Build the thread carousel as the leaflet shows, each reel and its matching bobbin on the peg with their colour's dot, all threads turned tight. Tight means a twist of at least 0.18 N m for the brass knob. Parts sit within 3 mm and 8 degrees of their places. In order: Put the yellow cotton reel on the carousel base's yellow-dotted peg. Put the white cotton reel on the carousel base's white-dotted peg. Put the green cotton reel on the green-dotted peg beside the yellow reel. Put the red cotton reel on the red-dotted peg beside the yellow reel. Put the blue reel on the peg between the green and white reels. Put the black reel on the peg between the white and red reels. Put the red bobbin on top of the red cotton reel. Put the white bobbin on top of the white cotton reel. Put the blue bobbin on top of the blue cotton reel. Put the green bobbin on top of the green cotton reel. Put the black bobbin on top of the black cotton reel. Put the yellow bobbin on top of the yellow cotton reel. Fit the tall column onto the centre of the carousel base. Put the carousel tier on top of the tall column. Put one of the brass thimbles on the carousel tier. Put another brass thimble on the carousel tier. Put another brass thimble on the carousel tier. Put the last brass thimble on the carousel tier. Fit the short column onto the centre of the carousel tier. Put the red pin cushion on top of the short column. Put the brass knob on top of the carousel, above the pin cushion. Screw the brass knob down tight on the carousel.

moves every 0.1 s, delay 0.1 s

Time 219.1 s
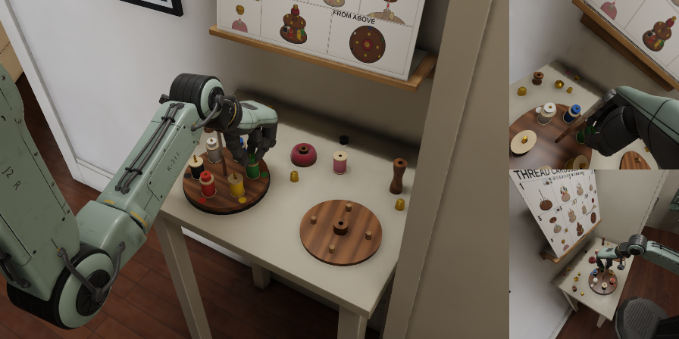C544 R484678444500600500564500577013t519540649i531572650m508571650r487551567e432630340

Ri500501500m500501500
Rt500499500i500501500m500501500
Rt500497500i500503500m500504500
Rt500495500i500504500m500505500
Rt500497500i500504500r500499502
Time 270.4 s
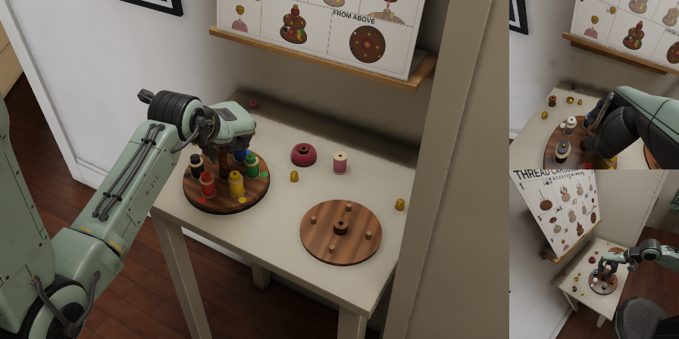C544 R470673445482595525573496568018t519536648i531574650m507573649r486551568e426629329

Rt500500499i500501500m500501500
Rt500496500i500506500m500506500r500500501
Rt501493500i500508499m501509500r500498505
Rt501494501i500506500r500499506
Rt501498501r500499506
R500499500m500500501r500499506
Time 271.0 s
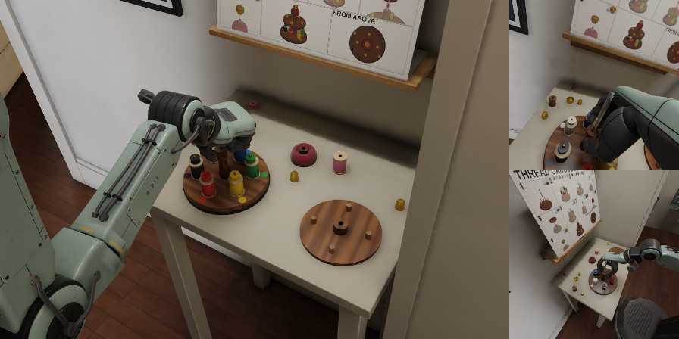C544 R470674445482595525573496568032t519530648i531582650m508581649r487550572e426629329

R500492499m500499500r500499505
R501486499t500499500i500501500m500501500r500499504
R505487497t500497500i500503500m500503500
R512492493
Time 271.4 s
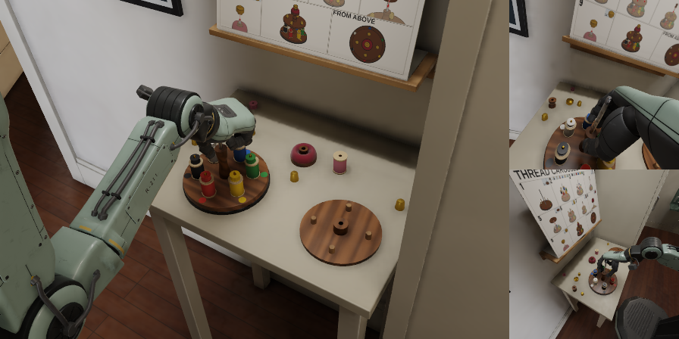C544 R470670444482595525573496568033t519530649i531582650m508582650r487549578e426629329

R522499487m500502500r500500501
R529506482
R535510478498500499500
R538512476496500496500
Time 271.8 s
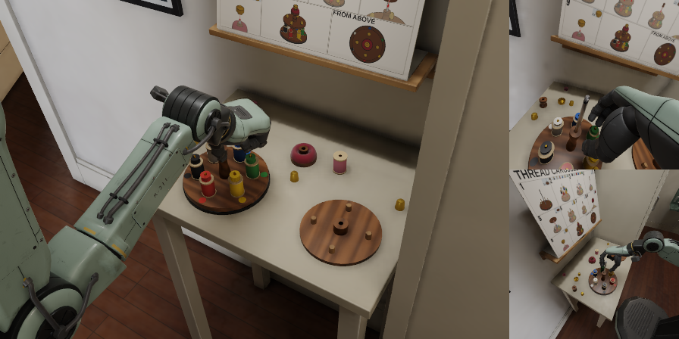C544 R479670439481595525573497568038t519528649i531585650m508585650r487549580e424629329

R538513477493500494500
R538513478491501493500
R539512478490501492500
R539511477490501491500
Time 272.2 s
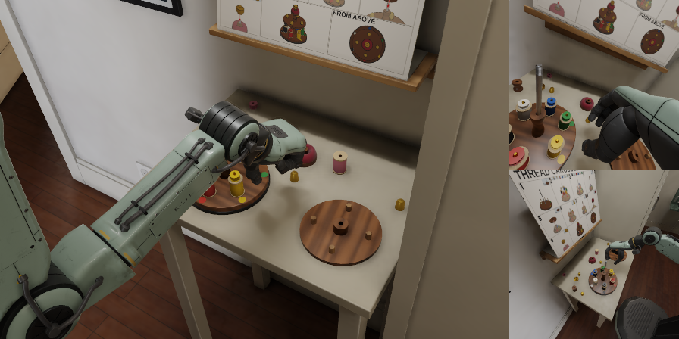C544 R496675428488598516573498568038t519528649i531585650m508585650r487549580e424630333

R539509477490501492500
R539508477491500493500
R538509477495500495500
R535510479
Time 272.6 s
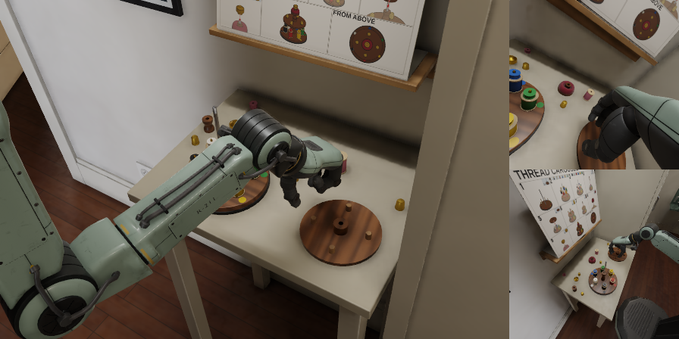C544 R513680416498600502573500568038t519528649i531585650m508585650r487549580e428630338

R527508483
R519506488
R510503493
hold
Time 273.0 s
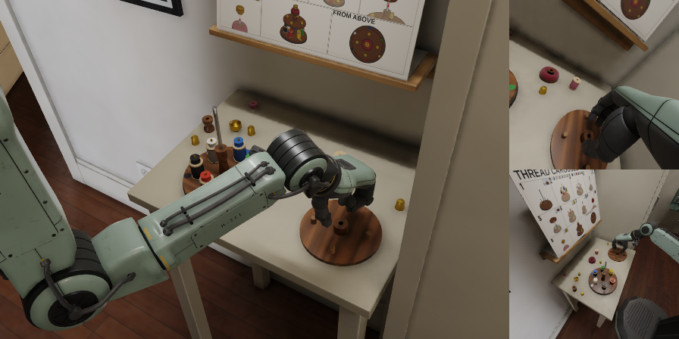C544 R526684408500600501573500568038t519528649i531585650m508585650r487549580e432630341

hold
hold
R500508500499500500500
R500516500
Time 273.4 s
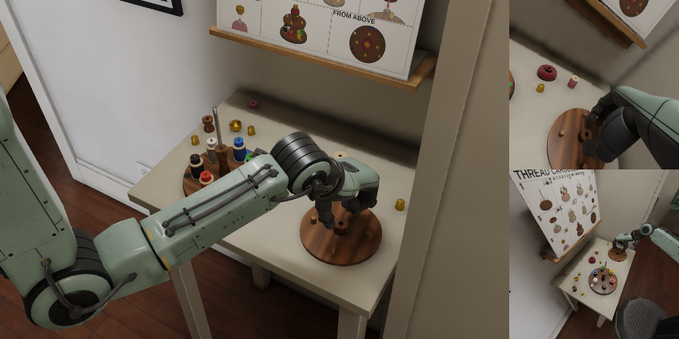C544 R526684407500600501573499568038t519528649i531585650m508585650r487549580e432630341

R500516500
R500512500t500503500i500497500m500498500
R500508500t500506500i500494500m500495500
R499505499t500509500i500491500m500492500
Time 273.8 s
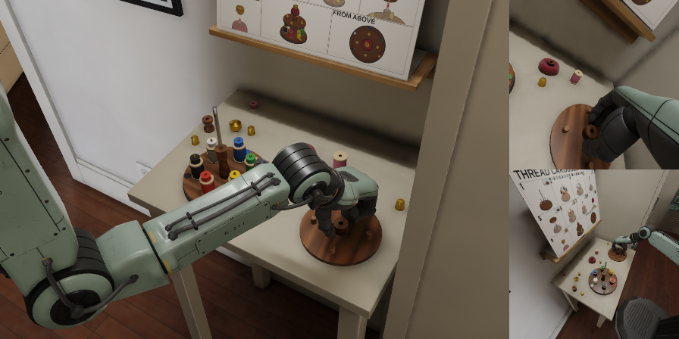C544 R526690407500600500573500568038t519528649i531585650m508585650r487549580e432630341

R500502500t500511500i500492500m500490500
R500501500t500504500i500494500m500495500
Ri500495500m500499500
Rt501506498i499496499m500497499r500500499
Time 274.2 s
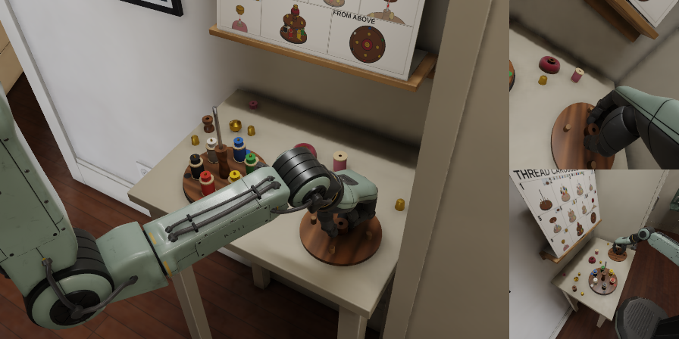C544 R526691407500600500573500568020t519537649i531576651m508576650r487549580e432630341

Rt501515495i499493497m500494497r500500496
hold
Rt501514496i499493498m500493497r500500496
Rr500500497
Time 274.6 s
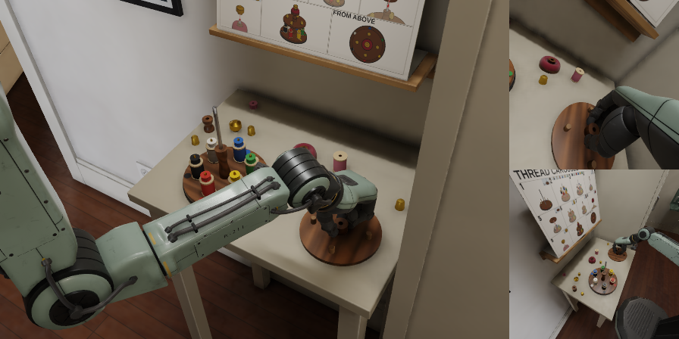C544 R526692407500600500573500568018t519538648i531574650m508576649r487549576e432630341

Rr500500497
Rr500500497
R500498500i498493498r500501497
R500491500
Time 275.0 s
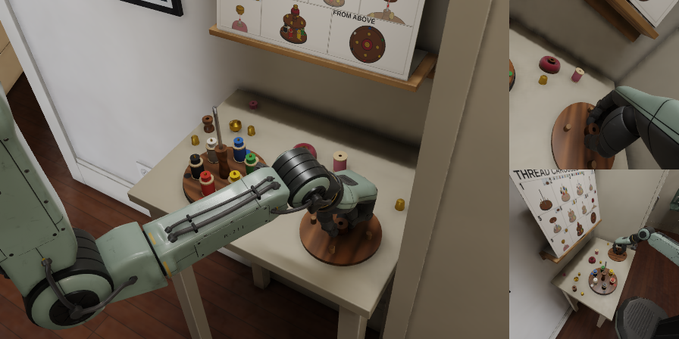C544 R526692407500600500573500568018t519538648i531574650m508576649r487549572e432630341

R498482501r500501497
R491475506
R485470511t502514496i499492498r500501497
R479466515t502516495i499491497m499492497
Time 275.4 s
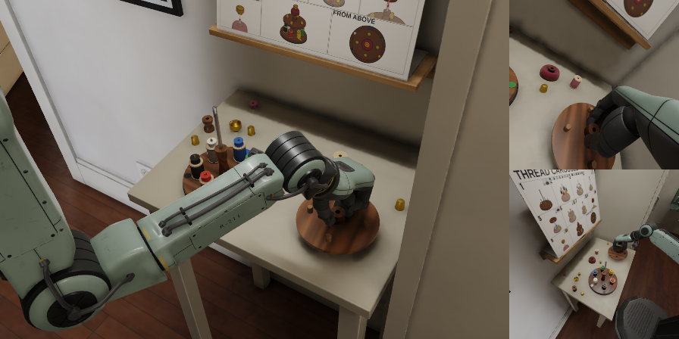C544 R524683409500600500573500568018t519538648i531574650m508576649r487550569e431630340

R475463518t502518495i498490497m499491497r500502499
R473462519500501501500t502519494m500490497
R472462519500503501500
R472462518500504501500t502519494
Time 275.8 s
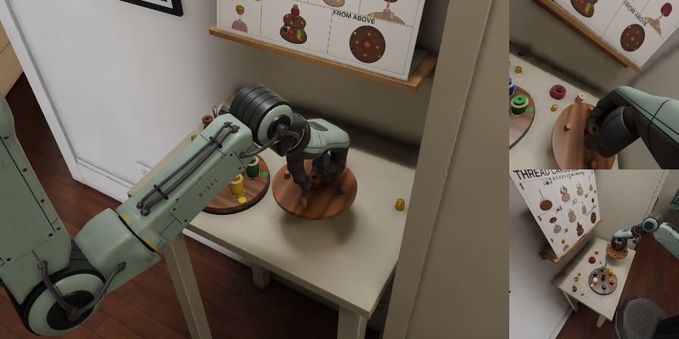C544 R513667417501600500574500567017t520539648i531574650m508575650r486552568e430630339

R472462517500504501500
R471463517500505501500
R470464519500505501500
R468466520500504501500
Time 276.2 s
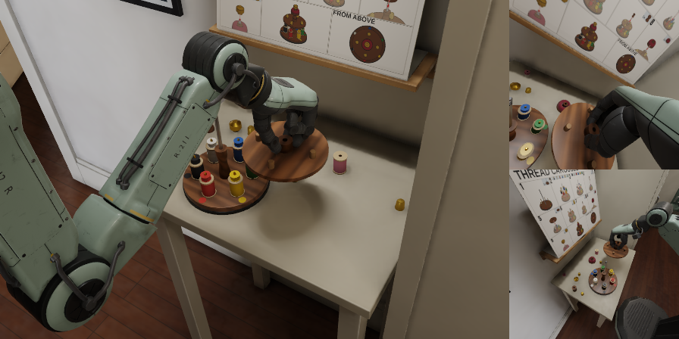C544 R500650425501600500579499561017t520539648i531574650m508575650r486552568e431630340

R466469521500504501500
R464472522500504501500
R463475523500504501500
R462480523500503501500
